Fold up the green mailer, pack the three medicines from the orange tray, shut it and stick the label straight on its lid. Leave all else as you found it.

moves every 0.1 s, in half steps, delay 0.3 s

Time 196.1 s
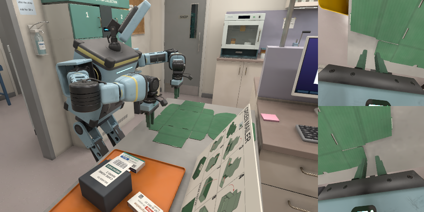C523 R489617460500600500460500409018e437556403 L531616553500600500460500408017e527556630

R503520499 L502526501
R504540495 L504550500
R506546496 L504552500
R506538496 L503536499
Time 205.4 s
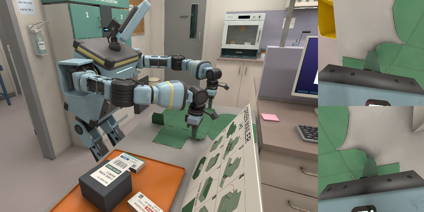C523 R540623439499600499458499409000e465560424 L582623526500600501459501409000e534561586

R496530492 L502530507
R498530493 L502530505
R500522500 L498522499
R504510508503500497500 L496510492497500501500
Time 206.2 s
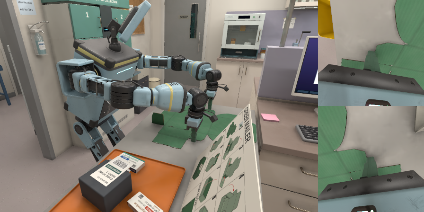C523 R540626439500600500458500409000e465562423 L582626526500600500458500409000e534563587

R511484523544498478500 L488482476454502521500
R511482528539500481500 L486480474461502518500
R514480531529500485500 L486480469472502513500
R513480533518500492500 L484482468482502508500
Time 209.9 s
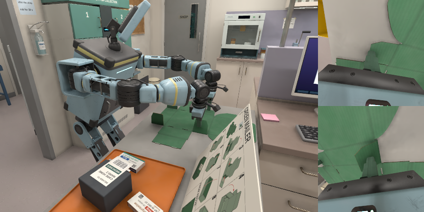C523 R551620463510597522459524412000e471563431 L580626523500600500459500409000e534563585

R500512500 L501494503
L507490511
L511492521
R500512500 L512500524
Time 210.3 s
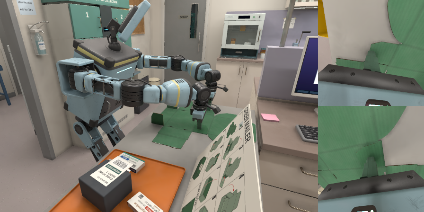C523 R552624465509598519459521411000e473565434 L580626523500600500459500409000e534563585

L510508519
L507516509
L504520501
L501514498
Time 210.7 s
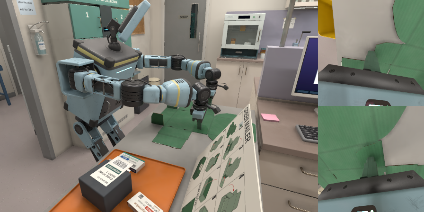C523 R552624465509598519459521411000e473565434 L581624527500600500459500409000e534562587

hold
hold
L498504495
L496500488
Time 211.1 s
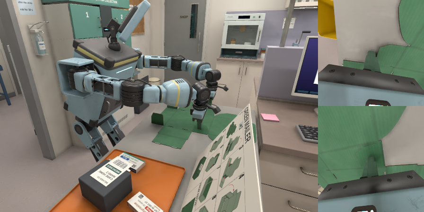C523 R552624465509598519459521411000e473565434 L582626528500600500459500409000e534563588

L495500485e500492489
L497500486497500501500
L498498489490500505500
L498498489479500509500
L496496488472500513500
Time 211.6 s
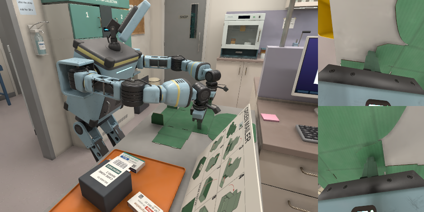C523 R552624465509598519459521411000e473565434 L581626527500600500459500409000e534563587

L496492488467500513500
L495490485464500516500
L496488483461500518500
L492486480461500518500
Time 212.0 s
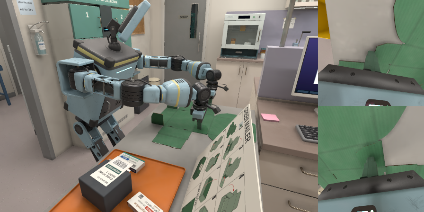C523 R552624465509598519459521411000e473565434 L581626526495599488459487410000e534564591

L492484480464500516500
L491480478474500512500
L489480477485500507500
L494486483
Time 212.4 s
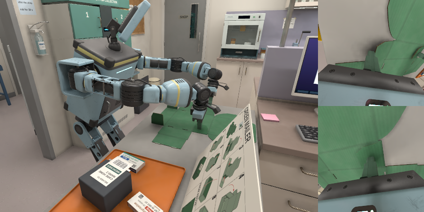C523 R552624465509598519459520411000e473565434 L580623524484592464463460416000e534569598

L498496493
L501500496498500499500
hold
hold
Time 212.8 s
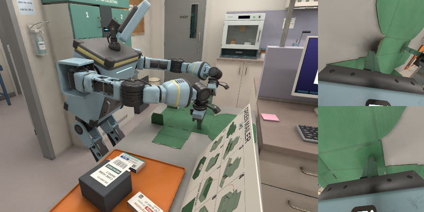C523 R552624465509598519459521411000e473565434 L579619521478585452465448422000e534571599

hold
hold
L503502499
L503504499
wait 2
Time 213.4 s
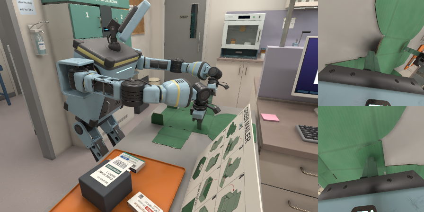C523 R552624465509598519459521411000e473565434 L579619521479585452465447423000e534571599

hold
L496490483502500501500e501486492
Re502498501 L490478471504502500500
L485476460510502495500
L484486458515500493500
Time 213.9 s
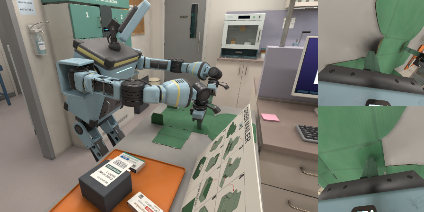C523 R552624465509598519459521411000e473565434 L579619521479585452465447423000e534571599

L481496454521500491500
L480508452526500488500
L480520452526500488500
L481528454523500489500
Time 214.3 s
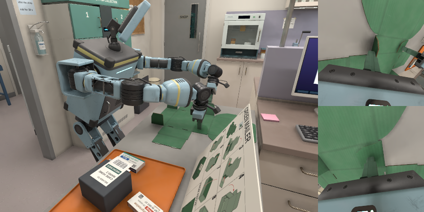C523 R552624465509598519459521411000e473564434 L575615512482589459463455419000e534565591

L484536462520500492500
L487538472515500495500
L494534483
R500506500 L500520496
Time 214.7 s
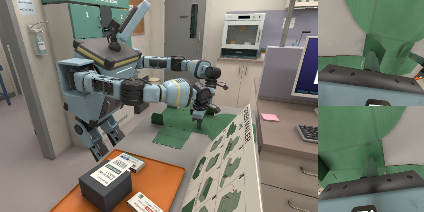C523 R552624465509598519459521411000e473564434 L571618503489596474460472413000e533563581

R495476490503498499500 L507480511497500501500e503484514
R489440477505498498500 L514438526495500502500e508464531
R481412461503500499500 L518414543500500500500e507454539
R465418451497500503500 L516420561505500498500e509456546
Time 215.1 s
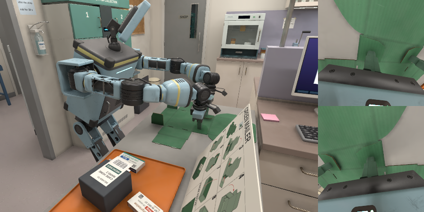C523 R552624465509598519459521411000e473564434 L569624499491598481459479411000e532565574

R441444435490500505500 L512446588510500495500e508464571
R419478425487500506500 L506480611515500495500e504476593
R405506422486500508500 L496506620515500495500
R403520428486500508500 L490520618515500495500
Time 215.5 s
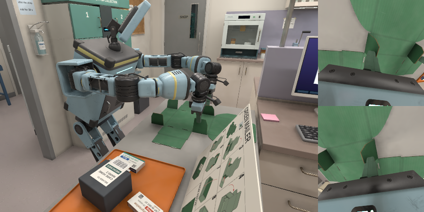C523 R548609457509598519460521411000e468556427 L573609508492598481459479411000e534557582

R409536440488500508500 L485536608512500496500
R414546449491500507500 L483546596510500495500
R419554455492500505500 L484552590510500497500
R422552456492500504500 L483550585508500496500e483512568
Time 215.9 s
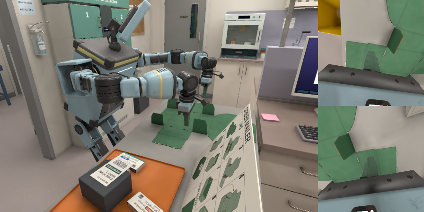C523 R529608441505599509459510409000e453553412 L573608532496599491459490409000e534554603

R432550464494500504500 L485550574507500498500e483512558
R447548472496500505500 L489546558505500498500e483514545
R472540483497500503500 L493538531e492512521
R489532494 L498532512502500501500
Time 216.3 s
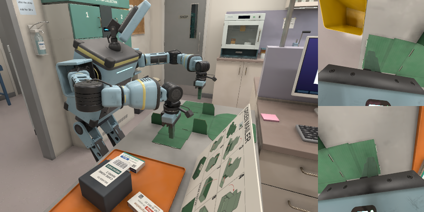C523 R512618431502600502459503409000e438557403 L569619552499600497459497409000e530557620

R498520499 L499520502
hold
hold
R504506501 L500506494
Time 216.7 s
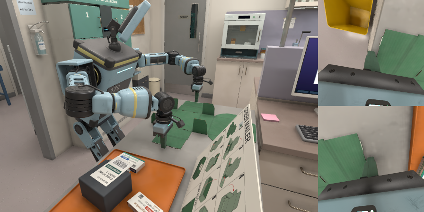C523 R505626427500600500459500409000e432560401 L567626560500600500458500409000e528560626

R507502505 L500504489
R510502508 L497502484
R511502511 L496502482
R507500509
